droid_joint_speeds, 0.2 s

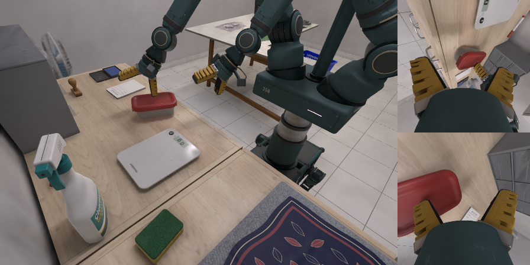R joints -5 40 -30 101 41 0 56, 646 -377 124, 56 -19 -81, 71 -38 59, 87. L joints -72 55 -35 116 155 10 155, 471 -196 147, 54 -35 -77, 80 -7 59, 87. Torso joints 151. Camera 929 263 502, -52 -55 -66, -75 66 4

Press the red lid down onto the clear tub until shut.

[-0.02, -0.01, 0.00, 0.03, -0.01, -0.03, -0.01, 0.00, -0.08, 0.01, -0.07, 0.04, 0.04, 0.01, 0.00, 0.00, 0.000]
